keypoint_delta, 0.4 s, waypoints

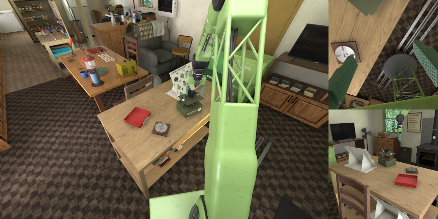R 219 577 789, 0 100 -1, 99 0 -11, 96. Base. Head -8 43. Camera 892, 0 68 73, 100 0 0

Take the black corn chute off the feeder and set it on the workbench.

R518548653500500507499501498 E499500
